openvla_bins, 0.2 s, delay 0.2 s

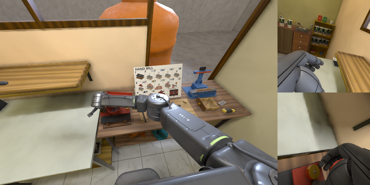R -248 116 651, 17 63 76, -69 -47 55, 28, tips 13 19 105, 20 58 105, 5 60 105, -9 34 55, -18 33 50. L -466 -13 271, -37 -15 92, 90 -32 31, 81, tips 13 10 103, 18 -89 104, 3 -89 105, -11 -90 102, -24 -88 86. Base. Head -9 46. Camera 668, 0 -70 -72

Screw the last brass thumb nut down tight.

128 128 128 128 128 128 92 128 128 128 128 129 128 128 128 128 128 128 128 128 128 128 128 128 128 128 128 128 255 128 128 128 128 128 128 128 128 128 128 128 128 128 128 128 128 128 128 128 128
